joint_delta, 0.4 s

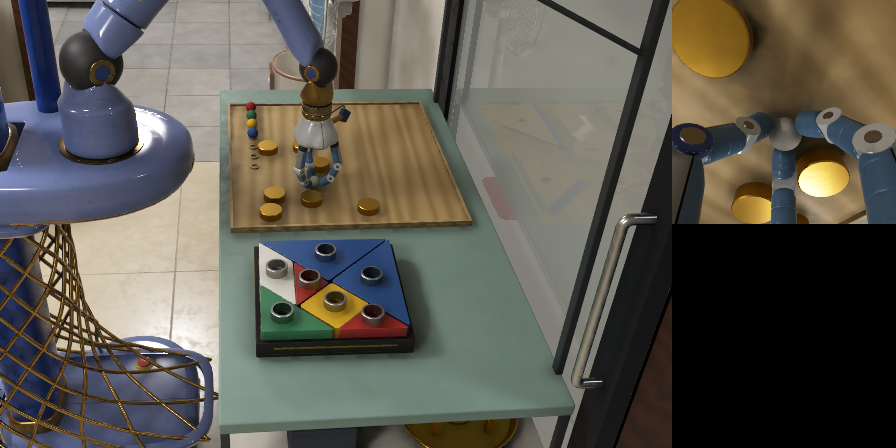R joints -28 42 -30 115 37 33 49, 477 27 869, 0 0 -100, 24 -97 0, 20, tips 0 -17 146, 16 9 146, -16 9 146. Torso joints 584. Base. Camera 311 -1436 1796, 12 81 -58, 99 -11 5

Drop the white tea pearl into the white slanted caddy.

R500469479510478520498484t500512494i484492491m515491491
